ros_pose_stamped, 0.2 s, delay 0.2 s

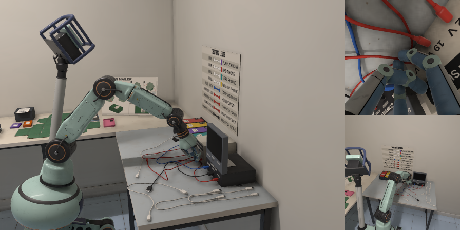R 614 -130 28, 42 1 -91, 91 1 42, 14, tips 0 28 102, 8 -4 144, -7 -4 144. Base. Camera 170 -1495 710, 22 93 -30, 97 -24 -2
pose: {position: {x: 0.6140, y: -0.1301, z: 0.0283}, orientation: {x: 0.687, y: 0.694, z: 0.154, w: 0.148}}
gripper: {position: 0.0145}
thumb: {thumb_x: 0.0000, thumb_y: 0.0284, thumb_z: 0.1020}
index: {index_x: 0.0079, index_y: -0.0043, index_z: 0.1439}
middle: {middle_x: -0.0074, middle_y: -0.0038, middle_z: 0.1440}
base: {forward: 0.0000, left: 0.0000, turn_left: 0.000}

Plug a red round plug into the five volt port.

pose: {position: {x: 0.6147, y: -0.1299, z: 0.0281}, orientation: {x: 0.687, y: 0.694, z: 0.155, w: 0.148}}
gripper: {position: 0.0137}
thumb: {thumb_x: 0.0000, thumb_y: 0.0274, thumb_z: 0.1002}
index: {index_x: -0.0014, index_y: 0.0071, index_z: 0.1412}
middle: {middle_x: -0.0001, middle_y: 0.0091, middle_z: 0.1422}
